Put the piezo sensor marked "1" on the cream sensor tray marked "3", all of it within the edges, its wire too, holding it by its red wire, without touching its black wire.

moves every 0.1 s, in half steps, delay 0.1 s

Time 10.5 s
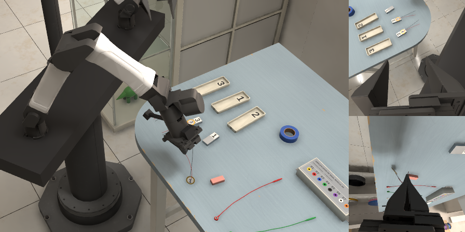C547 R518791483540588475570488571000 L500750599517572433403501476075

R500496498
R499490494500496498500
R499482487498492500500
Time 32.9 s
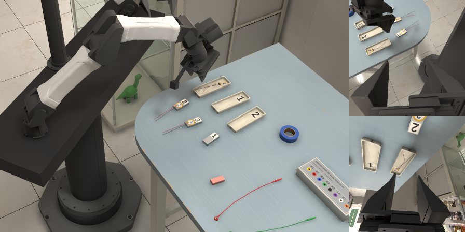C547 R530780560529587539422498562045 L500750599517572433403501476075

hold
R496492499
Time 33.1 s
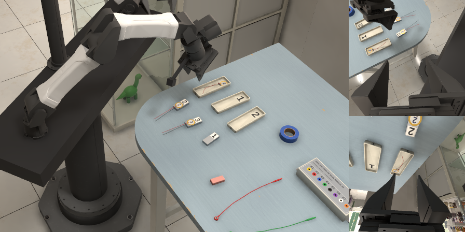C547 R528779558527588538422497563045 L500750599517572433403501476075

hold
hold
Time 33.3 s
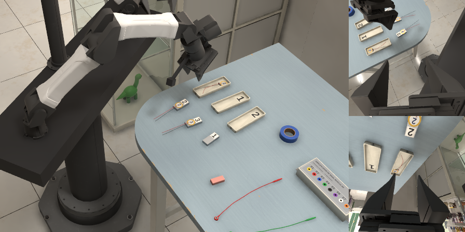C547 R527779559527588538422497563045 L500750599517572433403501476075

hold
hold
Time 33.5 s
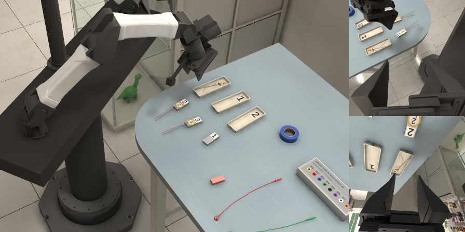C547 R527779558527588538422497563045 L500750599517572433403501476075

hold
hold
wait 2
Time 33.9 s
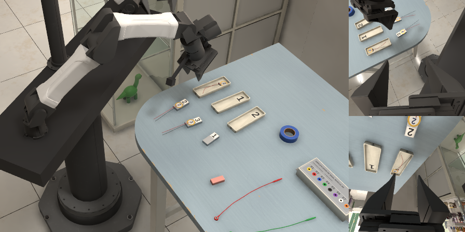C547 R527779558527588538422497563045 L500750599517572433403501476075

hold
hold
hold
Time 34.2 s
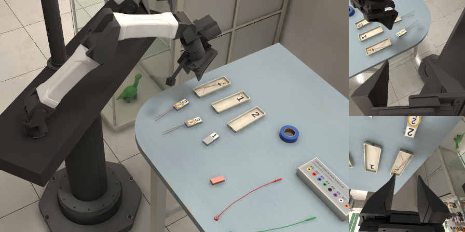C547 R527779558527588538422497563045 L500750599517572433403501476075

hold
hold
hold
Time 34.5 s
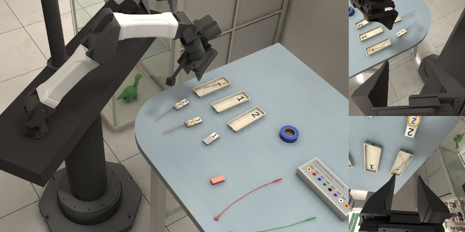C547 R527779558527588538422497563045 L500750599517572433403501476075

hold
hold
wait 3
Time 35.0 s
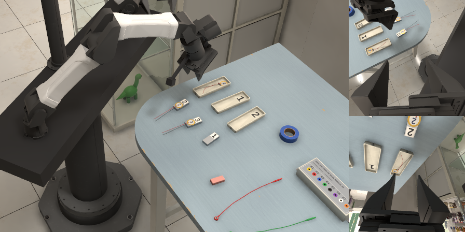C547 R527779558527588538422497563045 L500750599517572433403501476075

hold
hold
hold
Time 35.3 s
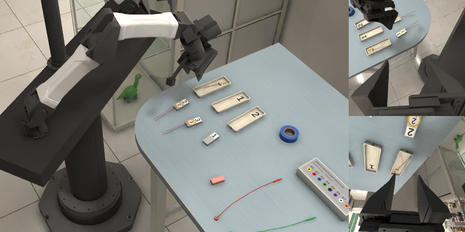C547 R527779558527588538422497563045 L500750599517572433403501476075

hold
hold
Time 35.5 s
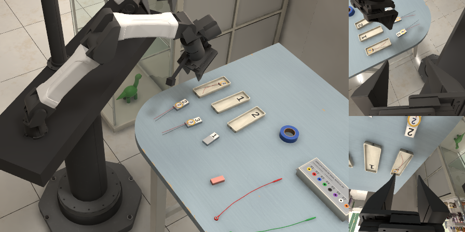C547 R527779558527588538422497563045 L500750599517572433403501476075

done
